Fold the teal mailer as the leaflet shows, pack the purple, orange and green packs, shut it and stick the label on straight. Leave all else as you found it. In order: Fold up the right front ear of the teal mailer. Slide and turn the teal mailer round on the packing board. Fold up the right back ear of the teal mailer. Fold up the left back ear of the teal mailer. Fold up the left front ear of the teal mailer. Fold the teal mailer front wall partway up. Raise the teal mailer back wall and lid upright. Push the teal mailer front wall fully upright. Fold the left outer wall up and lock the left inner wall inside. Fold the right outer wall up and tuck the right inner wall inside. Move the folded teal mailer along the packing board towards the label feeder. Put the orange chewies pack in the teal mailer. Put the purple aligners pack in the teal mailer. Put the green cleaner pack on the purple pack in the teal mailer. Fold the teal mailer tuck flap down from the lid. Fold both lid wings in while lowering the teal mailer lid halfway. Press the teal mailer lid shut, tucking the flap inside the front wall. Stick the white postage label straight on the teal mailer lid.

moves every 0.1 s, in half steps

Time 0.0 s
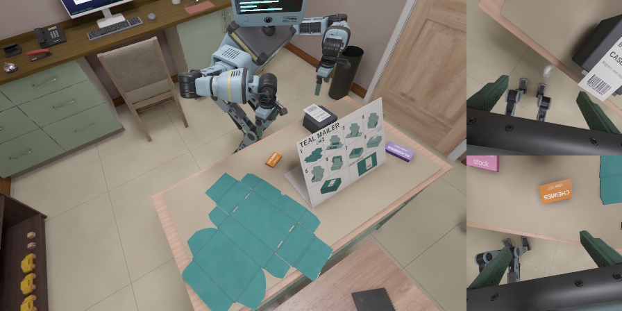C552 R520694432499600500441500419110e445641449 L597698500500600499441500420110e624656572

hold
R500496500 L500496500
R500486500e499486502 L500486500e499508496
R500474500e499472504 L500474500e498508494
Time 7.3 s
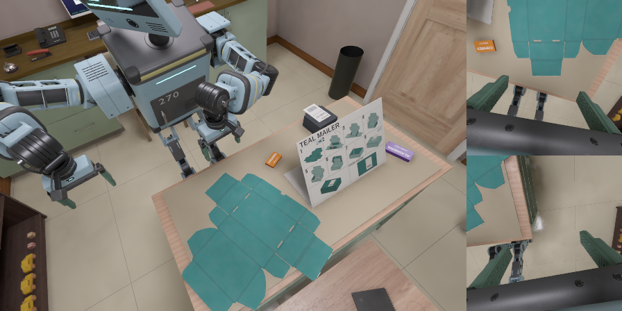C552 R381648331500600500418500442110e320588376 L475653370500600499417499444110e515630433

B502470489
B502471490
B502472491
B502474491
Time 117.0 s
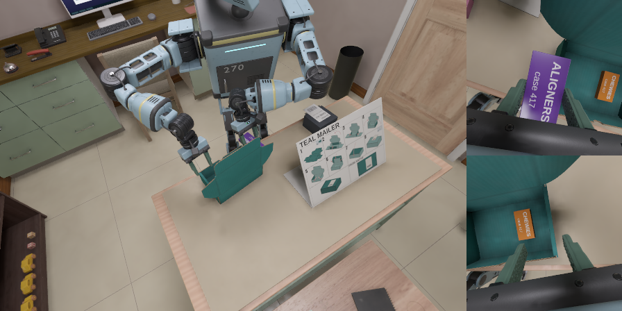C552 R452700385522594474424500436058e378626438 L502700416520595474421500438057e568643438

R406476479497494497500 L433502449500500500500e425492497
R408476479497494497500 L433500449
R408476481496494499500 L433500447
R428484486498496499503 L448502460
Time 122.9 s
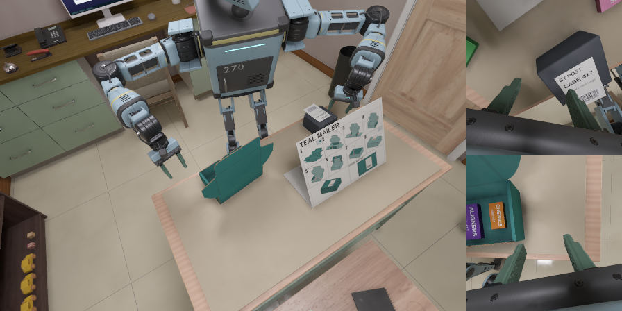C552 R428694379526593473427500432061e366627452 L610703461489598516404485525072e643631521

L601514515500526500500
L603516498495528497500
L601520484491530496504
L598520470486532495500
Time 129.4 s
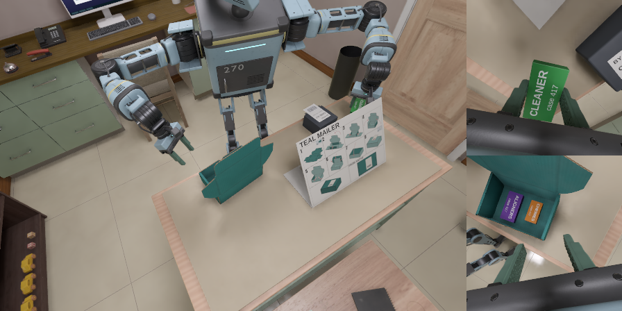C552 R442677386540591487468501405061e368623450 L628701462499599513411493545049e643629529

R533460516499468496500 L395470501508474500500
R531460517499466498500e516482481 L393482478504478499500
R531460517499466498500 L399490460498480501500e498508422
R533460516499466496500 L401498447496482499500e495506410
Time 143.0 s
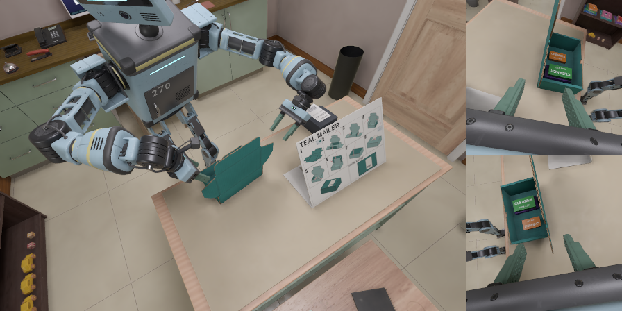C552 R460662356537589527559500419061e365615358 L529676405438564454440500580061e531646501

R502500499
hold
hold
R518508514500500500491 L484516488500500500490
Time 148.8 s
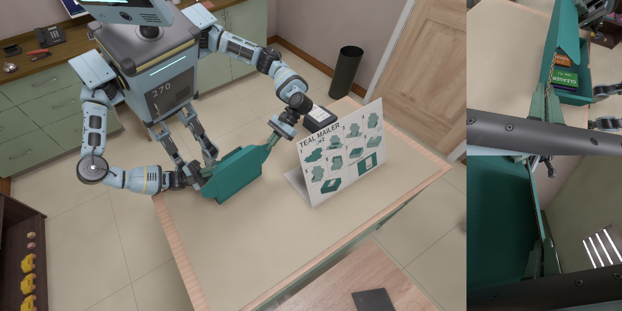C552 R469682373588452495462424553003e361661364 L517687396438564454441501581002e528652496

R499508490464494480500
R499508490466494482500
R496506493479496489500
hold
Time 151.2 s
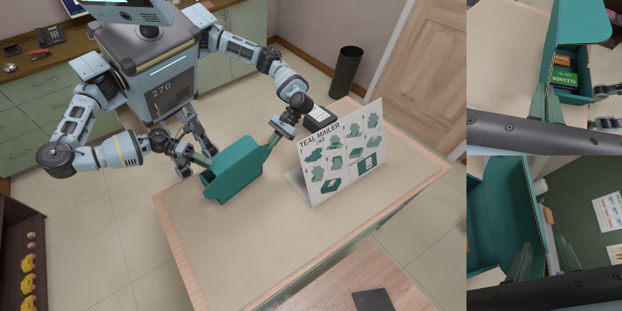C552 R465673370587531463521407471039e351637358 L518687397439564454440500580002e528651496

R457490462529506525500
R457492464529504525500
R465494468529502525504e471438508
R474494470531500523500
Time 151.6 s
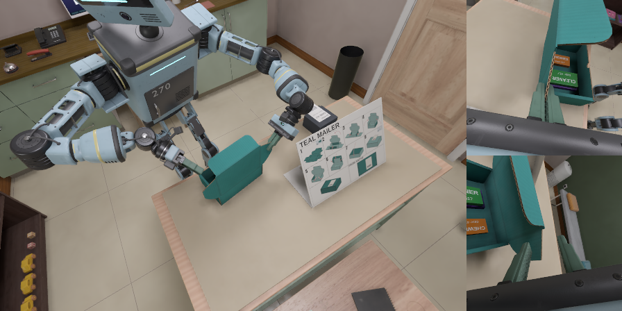C552 R456671362578554470536421451043e342624359 L518687397439564454440500580002e528651496

R476494471531500523500
R474494472531500523500
R475494474531500523500
R476496477532500521500
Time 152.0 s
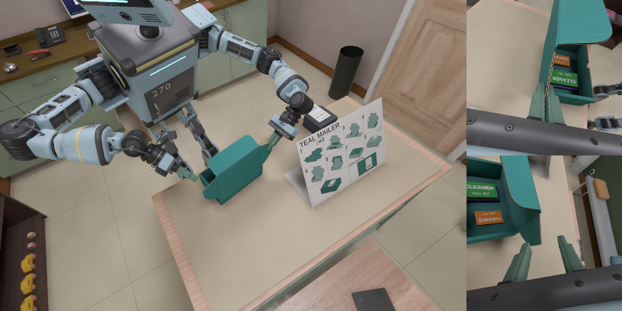C552 R451669355568572484548440435043e339614361 L518687397439564454440500580002e528651496

R478500481534498518503
R487508483536494511500
R495516489538492504500
R498522492539494500500
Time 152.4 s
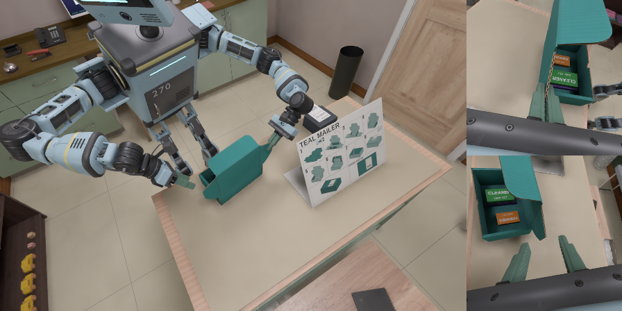C552 R449672351563578507554463424046e339614361 L518687397439564454440500580002e528651496

R499522490539494498500
R499522490539492498500
R499520490539492498497
R500522492537494499497e525526493
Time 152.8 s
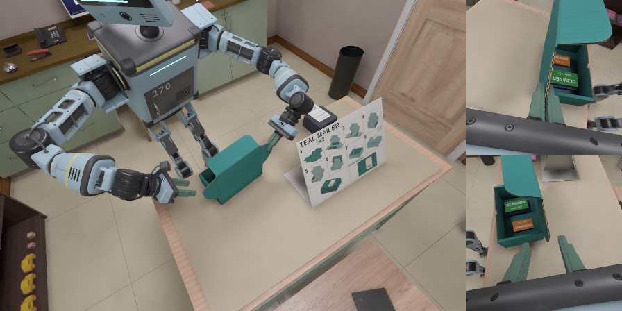C552 R448676349562571532557486419043e343622359 L518687397439564454440500580002e528651496

R504524493537494499491
R520534505527496499500
R535548522516498500491
R543546530
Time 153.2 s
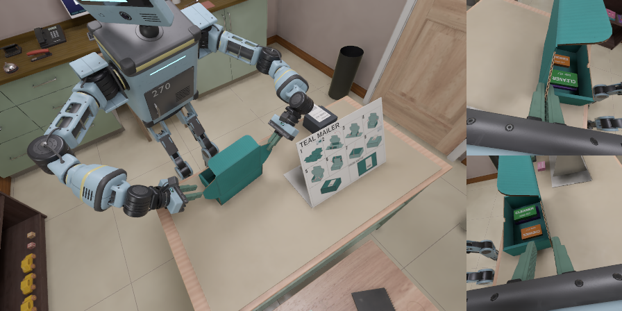C552 R454685351561565545559500420026e352629358 L518687397439564454440500580002e528651496

R541544529e531532498
R525526518
R508510506
hold
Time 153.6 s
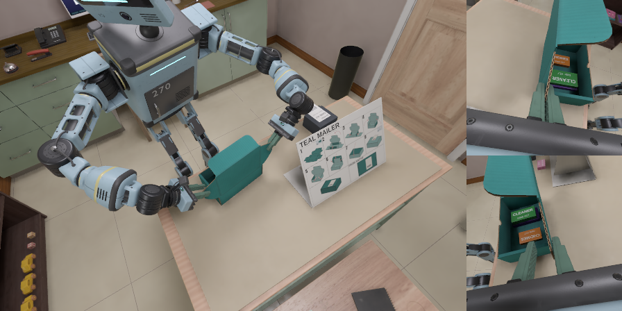C552 R458689354561565545559500419026e356633358 L518687397439564454440500580002e528651496

R500500500500500500474
hold
hold
hold
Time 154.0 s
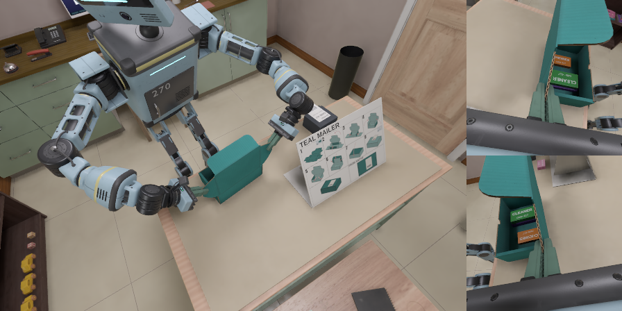C552 R458689354561565545559500419002e356633358 L518687397438564454441500580002e528651496

hold
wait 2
Re494518502
Re491530504
Re493532504
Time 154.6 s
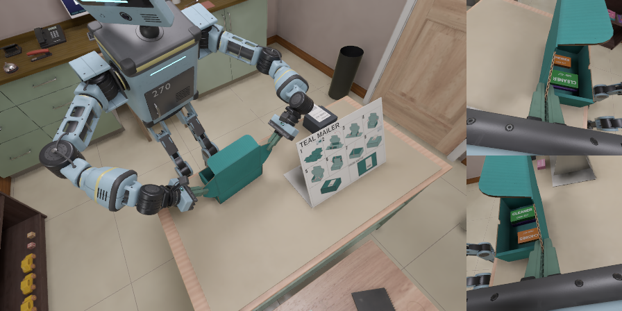C552 R458689354561565545559500420002e355636358 L518687397438564454441500580002e528651496

R500500500e495528503
R498502501e495530505
Re495530505
R499500498
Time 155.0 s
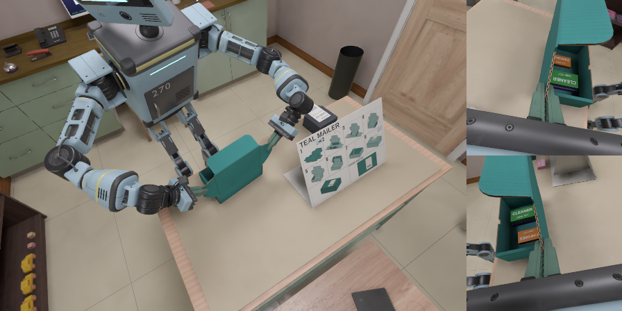C552 R458689354561565545560500420002e354643359 L518687396439564454441500580002e528651496

hold
hold
R500500506499518502504 L502500506501486498504
R502500514497534505500 L503500510503472497500
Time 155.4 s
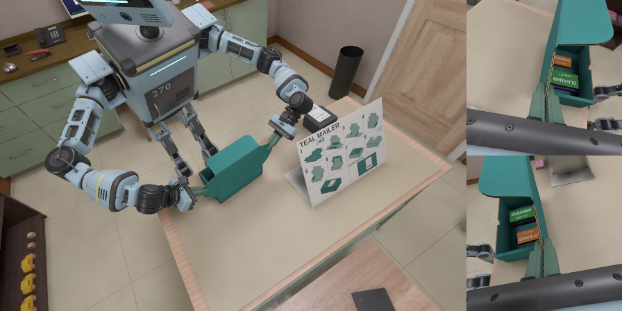C552 R458689355563565542555500417002e352643359 L518687397440564452437500578002e529652498

R501500520497538505500 L502500514505466495500
R502500522498538507500 L502500514507466494500
R503500520498538507500 L499500513507466494500e516480545
R505502519498538507500 L499498511505466495500
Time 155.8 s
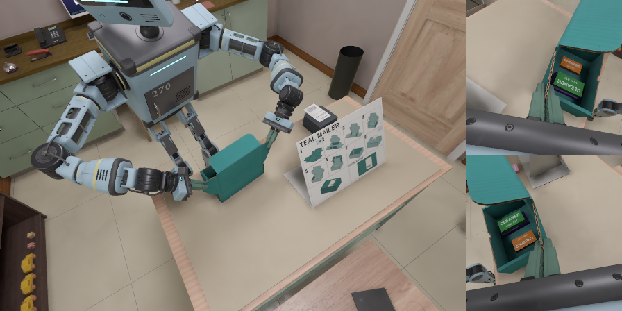C552 R458689359570567524532500405003e345638359 L518688400454567442421500562003e532650510

R507502521498536507500e499482498 L498498509505466497500
R507500521500536508500e504502499 L498500509505466497500
R507500521500536508500e512510499 L498500507505466497500
R509502520500536506500 L497500505505466497500
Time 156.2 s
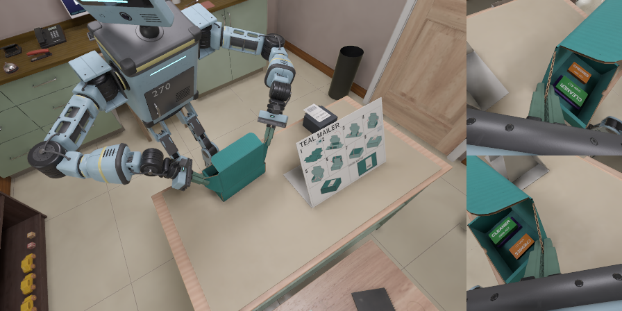C552 R459689364570571501501500400003e345637359 L518687402474570434407500536003e534646516

R512502522500538506500 L495500505505466497500
R512502522500538506500 L495498505505468497500
R514500521501538504500 L497500505504468499500
R516500521500538500500 L497500503502466499500e501496496
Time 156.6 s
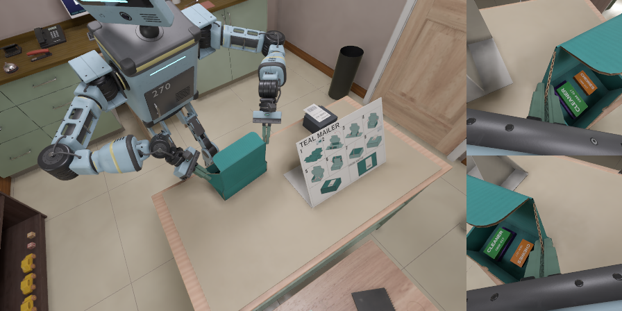C552 R461689368566573481472501404003e351641359 L517687404492572432401500512003e535645518

R516502521500538500500 L497500503501466498500
R516502521500536500500 L497500503499466498500
R516500521499536498500 L498500501498466499500
R518502520497538497500 L498498499496466499500
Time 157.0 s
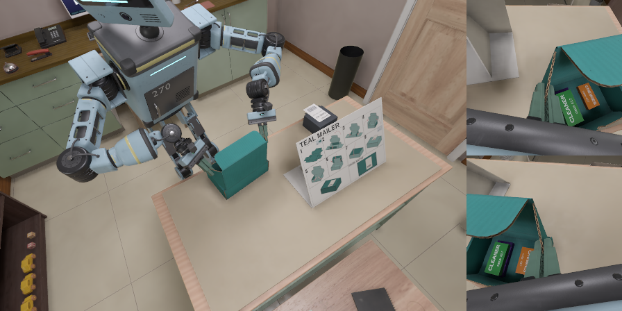C552 R464689373558572463446500416003e363646359 L516687405510572431401500485003e534646516

R518502520497538497500e571520512 L498498499496466499500
R518502520497536497500e570518515 L498500499494466500500
R517504518497536497500e573514518 L498500499493466498500
R519506518497538497500e578510521 L497500497495466497500
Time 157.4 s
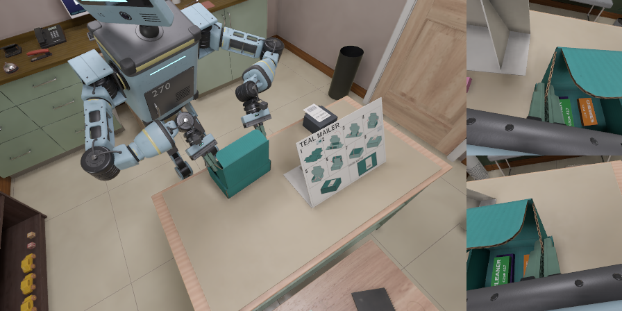C552 R468689376547569445424500435003e379650363 L515688405529569434408500460003e532651512

R519502518498538499500e577510525 L499496496495466497500
R517502518498534499500e570516529 L498498499493468498500
R507510519488522493500e546518525 L495504505485480491500
R495516520476508486500 L491510513476494486500
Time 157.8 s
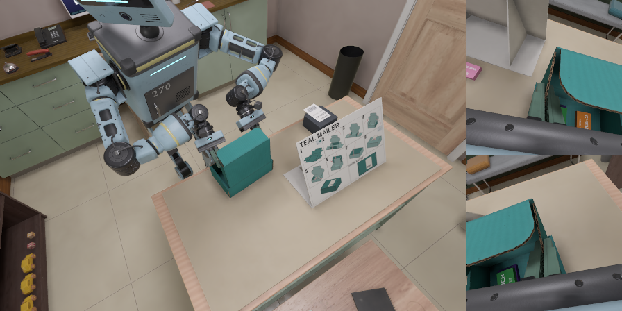C552 R471690380535564431411501455003e393653368 L515688405546564438419500441003e530655506

R487516522469502483500 L486512518468500481500
R488518524467500484500 L485514521468500481500e492538533
R487522522467500484500 L485518522468500481500
R486528524469502485500 L485522522471502483500
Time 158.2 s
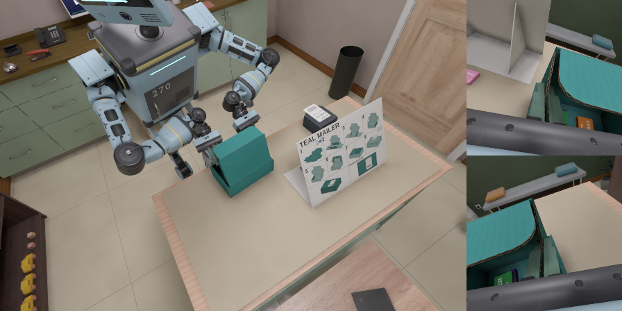C552 R469693385543540419411504455003e396658372 L512691410554540426420497441003e528664514

R482536527474502486500e509544527 L481530523476502486500
R482544527479498489500e490566532 L480540526479502489500
R479554524484494494500e474570527 L484548527485506491500
R480556518485492500500e466560521 L490552525492512492500
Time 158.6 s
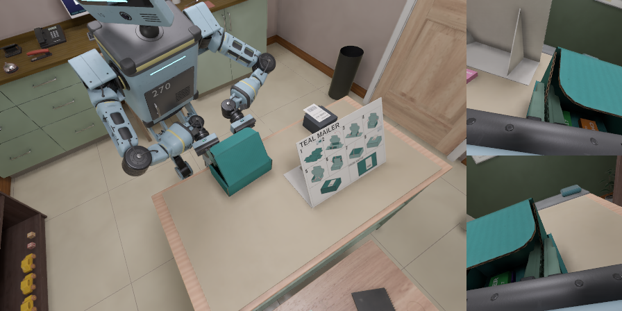C552 R465701390548521415412506452003e394670377 L509699415555521419418496443003e524672521

R486542510e477536514 L494538516497510497504
R492520502498500507500e491514506 L498518507
L501508502
L501506502
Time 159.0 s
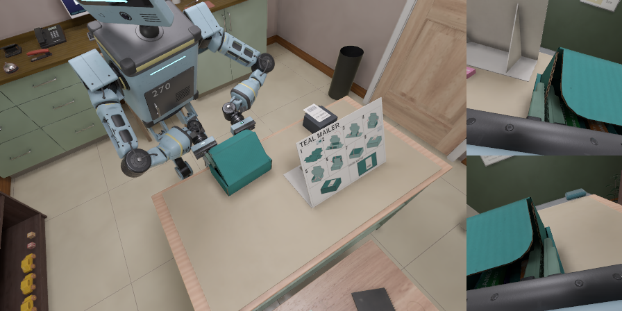C552 R463706392551518416414504449003e391675379 L508704417553518417416497446003e523674523

L501504502502500501500
hold
hold
R497504497500500506522 L501504502
R491504498498498509525e483508498
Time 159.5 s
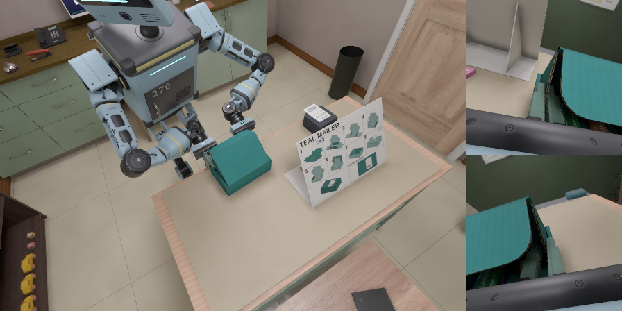C552 R463706392552519416415502448018e391674379 L508704417553518417416498446003e523674523

R467494515505496511500e455526501
R439484526511492512513e425536499
R429484490516486512500e387514478
R434488445516482514504
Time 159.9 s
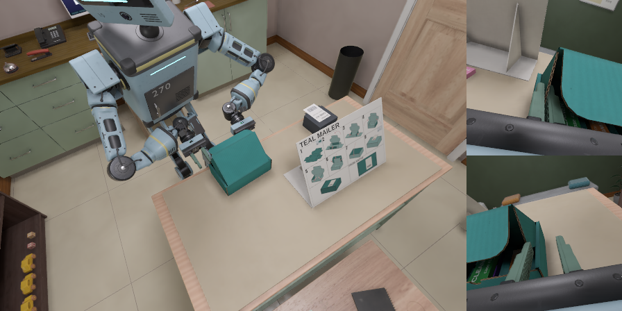C552 R451703392556531423419500441042e375679377 L508704417553518417416498446003e523674524

R455488431519480518500
R478486440524482521503 L502504499
R496486452527486524500
R504486460527488524500e474434470
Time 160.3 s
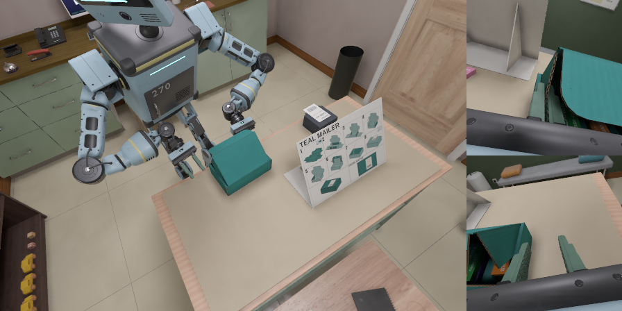C552 R446700379558553438427499431045e356665366 L508704417553518417416498446003e523674524

R508486461527490524500
R506486461525488526505
R506484467525486526500
R509482477524484527500
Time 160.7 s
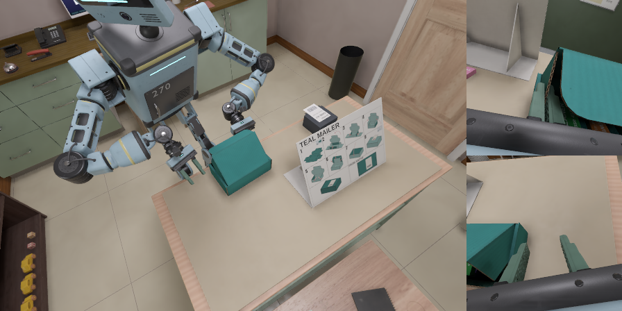C552 R448697372550574455434499425050e352652361 L508704417553518417416498446003e523674524

R511480493519478524500
R510478508514472523503
R510476516510470522500e516460490
R512476524507468521500
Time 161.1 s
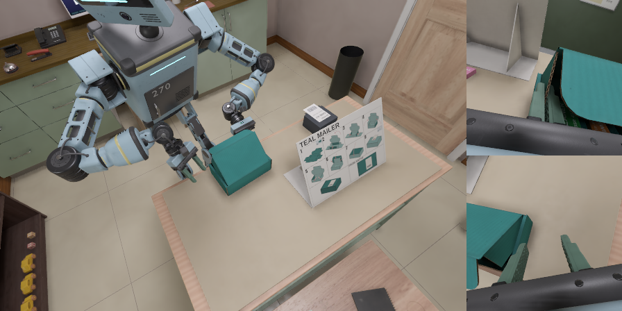C552 R450691373544585472452496412053e354644359 L508704417553518417416498446003e523674524

R511478526507468519500
R508478525507468519503
R510476524505468519500
R511474526505466519500
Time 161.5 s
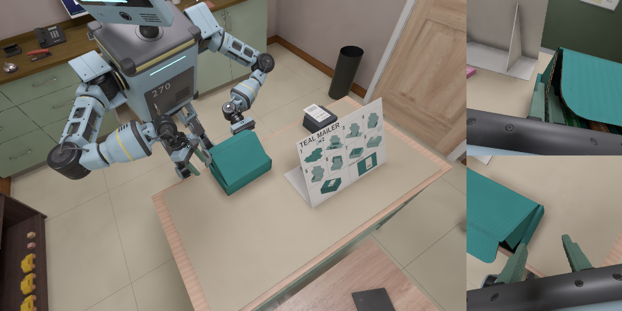C552 R452686379536592486476495403056e360638358 L508704417553518417416498446003e523674524

R510474524507466519500
R510476524507468519503
R510476524505468519500
R513478526505468519500
